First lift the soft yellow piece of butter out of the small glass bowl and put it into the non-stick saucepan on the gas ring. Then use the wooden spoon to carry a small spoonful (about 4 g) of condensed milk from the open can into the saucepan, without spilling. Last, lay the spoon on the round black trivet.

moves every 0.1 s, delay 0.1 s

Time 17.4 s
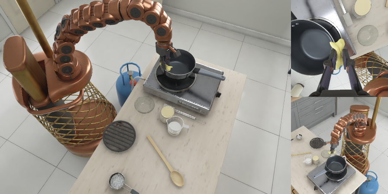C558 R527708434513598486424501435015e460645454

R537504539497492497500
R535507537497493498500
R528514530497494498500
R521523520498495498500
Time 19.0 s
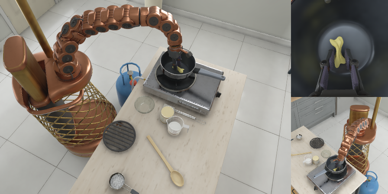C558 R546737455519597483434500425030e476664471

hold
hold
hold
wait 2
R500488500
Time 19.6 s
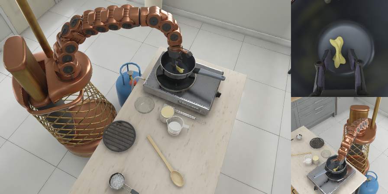C558 R546737455519597483434500425044e476664471

R499475501
R498464501
R498458501500500500500
R499454499
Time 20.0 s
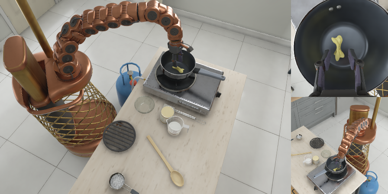C558 R546725455519597483434500425044e475660472

R498457495499500500496
R499465484499501499500
R499473472498502497500
R498482461498503496500
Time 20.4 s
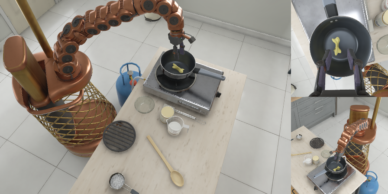C558 R545708450521596482434501425040e475656474

R497487452497504495500e492491473
R497494447497504495500e491493469
R496497446497503495500e490495468
R495499446496503495500e489496469
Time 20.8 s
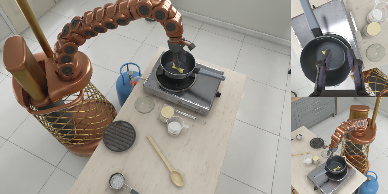C558 R544704430527594478430503428040e472653464

R494502446496504495500e486496468
R494505447496504494500e486499468
R492509446496503495500
R492512448495503495500
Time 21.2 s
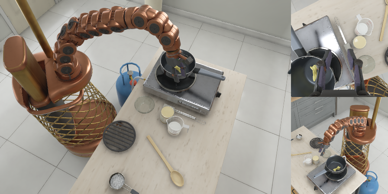C558 R541705407532590471427504432040e467652450

R491514448495504495500
R491516449495504495500
R489519450495503496500
R489521452495503496500
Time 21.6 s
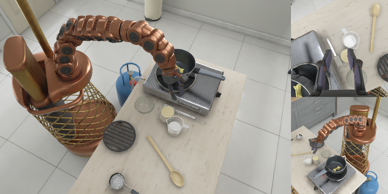C558 R537712385535586463423504436040e463656438

R489523453495503496500
R488525454495503497500
R488527454495503497500
R488529456495503497500
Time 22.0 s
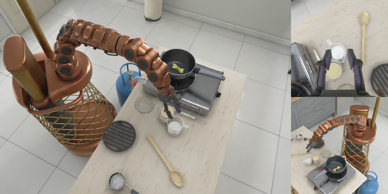C558 R531722365537582456421503439040e459662427

R487529456494504496500
R486530457494504497500e492518474
R487532459495503497500
R486535460495502498500
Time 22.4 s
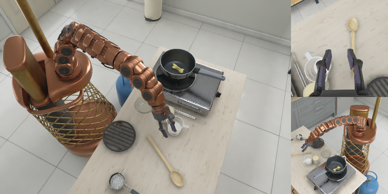C558 R526734347537577448418501443040e457671417

R487534463495502498500e497524477
R490534466496502498500e500523478
R494535473497502498500e504524482
R501533481e507524488
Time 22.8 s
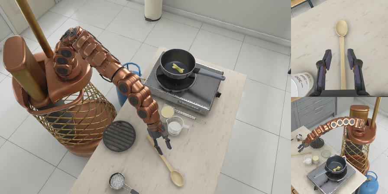C558 R521749332536573442416500446040e456681408

R503529486
R504520492
R503513496
R501506499
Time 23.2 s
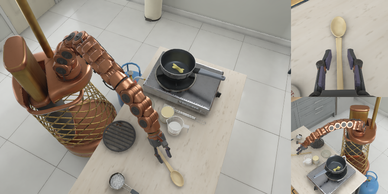C558 R522760326536572441415499447040e460689403

hold
hold
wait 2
R501501499
R501503499
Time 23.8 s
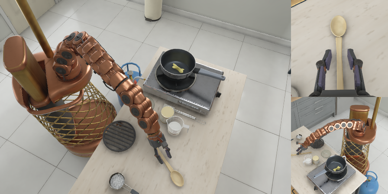C558 R522761326537572441415500447040e460691403

R500505499
R500506500
R500506500
R500505501
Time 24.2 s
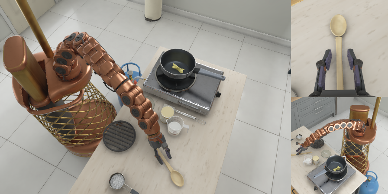C558 R522762326537572441415500447040e461692402

R500505500
R500506500
R500506500
R500506500
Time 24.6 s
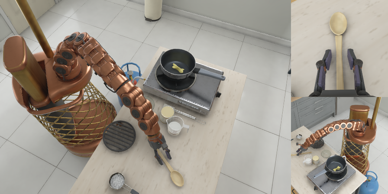C558 R522765326537572441416500447040e461693402

R500506500
R500505500
R500500500
hold
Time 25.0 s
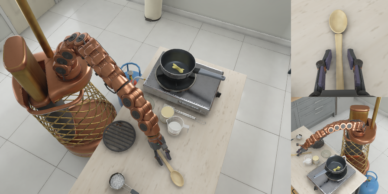C558 R522767326537572441416500446040e462695402

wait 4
R500500501500500500482
R500499501
R499498501
hold
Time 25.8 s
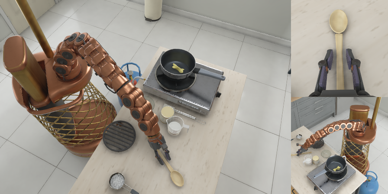C558 R522767326537572441416500446029e462695402

R500499500500500500475
hold
R500500500
hold
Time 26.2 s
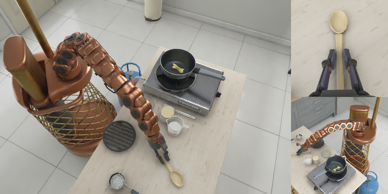C558 R522766326537572441416500446020e461694402

hold
hold
R500492500
R500482501
R499471504500499500500
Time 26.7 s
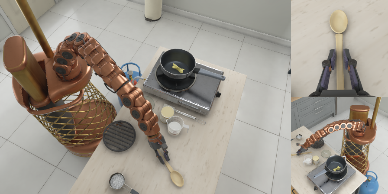C558 R522765326537572441416500447020e461694402

R497463507500498501500
R495457515501495502500
R492456524502492503500
R490459530503489503500
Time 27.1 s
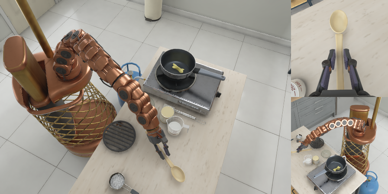C558 R521751329538572443417499444020e456683404

R488463534504487504500
R485465538504486505500
R483468542504484505500
R481472544505483505500
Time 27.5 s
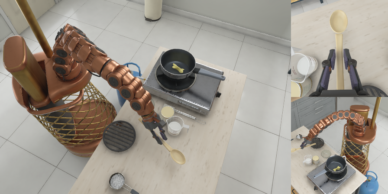C558 R516734343544575451428497430020e442666405

R481476545505482505500
R480484548504481505500
R479490547504480505500
R478499548505480504500e466494498
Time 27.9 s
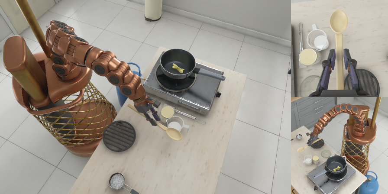C558 R509724362549580466448496415020e425655407

R478505547504480503500e469499497
R479511544504481503500e471505496
R481514539504483503500
R486514530503487502500
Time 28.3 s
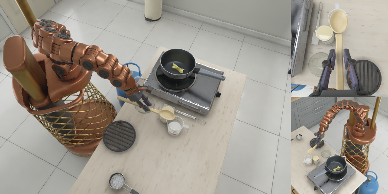C558 R499725381553583483473497404020e411653406

R490509520502491501500e491501499
R495506511502494501500
hold
hold
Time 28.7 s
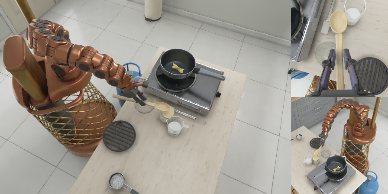C558 R495730391553585493487500401020e407655406

R500500501
R500500501
R503496499500500506500
R507492498501500513500
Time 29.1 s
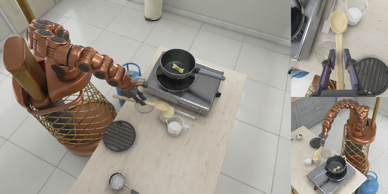C558 R495730391553585494487500401020e407655406

R510490499501501517500e544484516
R511488500501501518500e553481522
R512488501501500518500e557485525
R513490501500500516500
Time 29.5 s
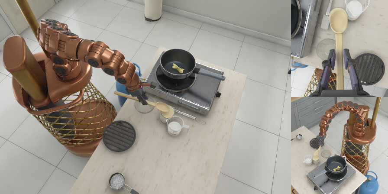C558 R498726390534594497487501401020e422650410

R513493500500500515500
R512495499500500514500e551502520
R513496500500500513500e550504517
R511498500501500512500e546511513
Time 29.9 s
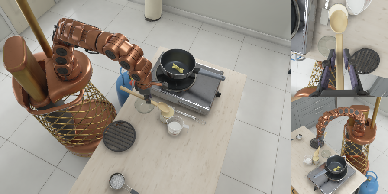C558 R503722389513599499487501401020e444649418

R511499500501500511500e543518511
R511499500501500510500e541522508
R510502501500499508500
R506506501500499505500
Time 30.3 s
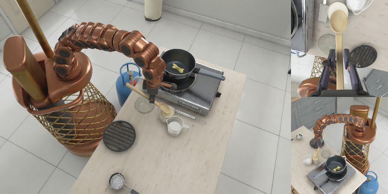C558 R507721389498600501487500401020e462656423

R502508501
R501506499
R501506500
R501505500
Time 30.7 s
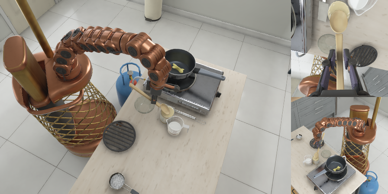C558 R509724389493600501488500401020e467660423

R500504500
hold
R497501499500501497500
R494504499499501493500e475487497
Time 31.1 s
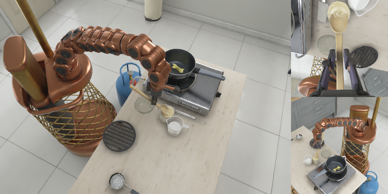C558 R509726389493600501487500401020e467660423

R491507501499500490500e464485494
R492509503499499490500
R491508502499499489500
R491507501499500489500
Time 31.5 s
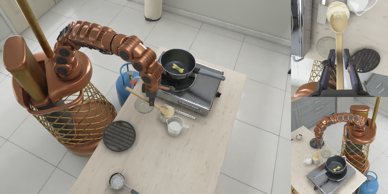C558 R507729389505600499487500401020e454655421

R490509501499500487500
R490513500499500485500e449506476
R490514501499500483500e445512475
R492514502499500482500e447517475
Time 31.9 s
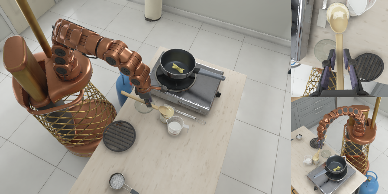C558 R503733389523597496487499401020e436653414

R494514501499500482500
R494515500499499482500
R494515500499499482500e460522482
R496508500500499484500
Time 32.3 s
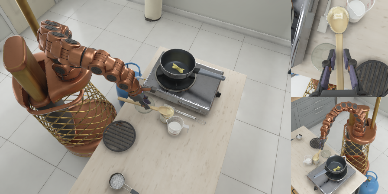C558 R500739390547588492487498401020e417659405

R499501500500500487500
R500499499500500489500
R500498498499500489500
R501497498499500490500
